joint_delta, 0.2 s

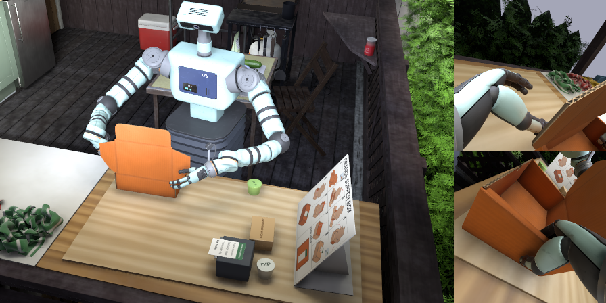R joints 53 34 -33 71 115 -97 -32, 535 -128 40, 0 3 -100, -2 100 3, 4, tips 12 32 102, 18 47 104, 5 49 103. L joints 38 48 -28 91 98 -37 53, 584 150 147, 6 -92 -38, -100 -7 0, 65, tips 13 -1 105, 18 -78 105, 3 -79 106. Torso joints 304. Base. Camera 1875 840 1263, -77 -30 -56, -38 92 4

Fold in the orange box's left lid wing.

R500499500497499501498496t503522489i499487494m499489494 L519481484502506486499501t500501499i500500500m500500500
